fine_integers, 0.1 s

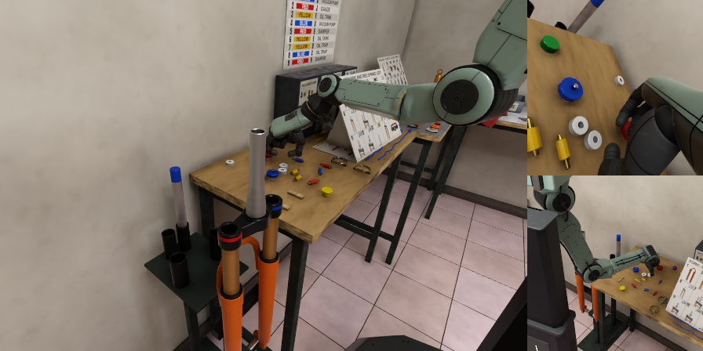R 585 -247 240, 10 -23 -97, 94 33 2, 17, tips 22 31 129, 23 82 130, 8 53 89, -13 48 80. Base. Camera 300 551 622, 35 -80 -48, -91 -42 3
58508,-24660,23990,16919,23719,-1950,1711,2200,3109,12891,2309,8172,13021,822,5287,8931,-1344,4830,7963,0,0,0

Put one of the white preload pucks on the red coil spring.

58056,-24374,23855,19318,21820,-2306,1681,2204,3081,12905,2304,8110,13005,823,5295,8932,-1345,4830,7974,1,0,-1
